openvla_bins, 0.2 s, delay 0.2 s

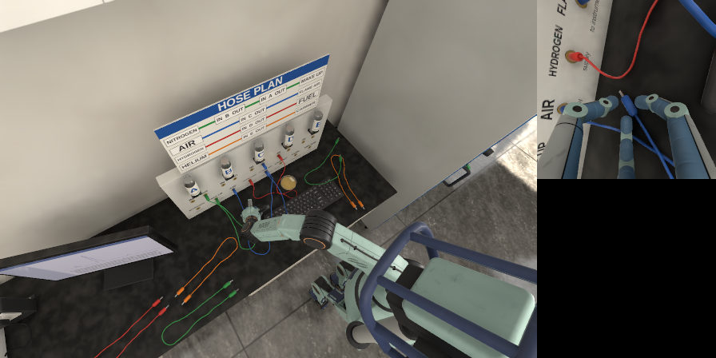R -91 145 1265, -9 -32 94, 8 94 33, 28, tips 0 -22 147, 19 11 146, -19 11 146. Base. Camera 1216, 1 -46 -89

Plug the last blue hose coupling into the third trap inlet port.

128 130 131 128 128 128 36 128 131 128 125 126 127 131 126 127 128 128 128
